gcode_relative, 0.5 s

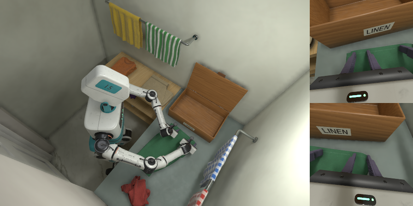R 703 -78 821, 45 47 -76, 73 -69 0, 43. L 569 45 821, 45 47 -76, 73 -69 1, 43. Base. Camera 319 -586 2303, 4 51 -86, 100 0 5

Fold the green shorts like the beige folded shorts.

T1 G91 G1 X0.0 Y-0.6 Z-1.0 A0.0 B0.0 C-0.3 S28.8
T2 G91 G1 X0.9 Y0.1 Z-0.1 A-0.3 B0.2 C0.0 S28.8
